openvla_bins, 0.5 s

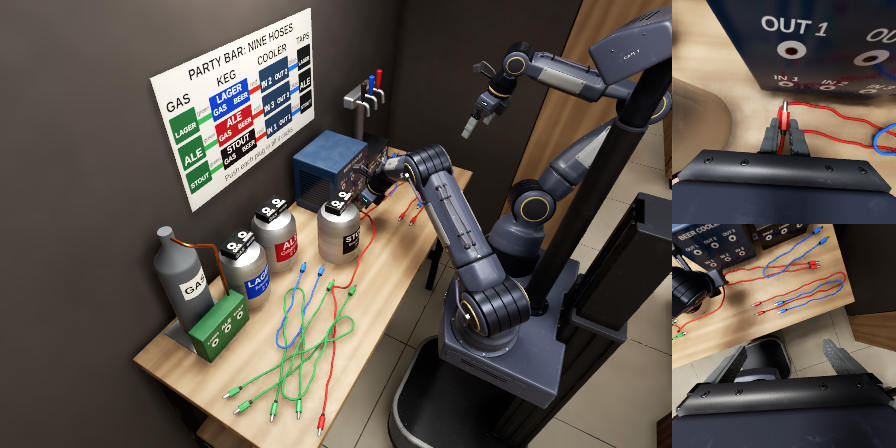R 424 -293 1196, -19 58 79, 71 -47 51, 110. L 83 -57 1404, -38 50 78, 52 -58 63, 14. Base. Camera 1759, 1 -73 -68

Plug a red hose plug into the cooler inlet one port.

128 128 128 128 128 128 255 122 126 130 128 129 127 1 128 128 128
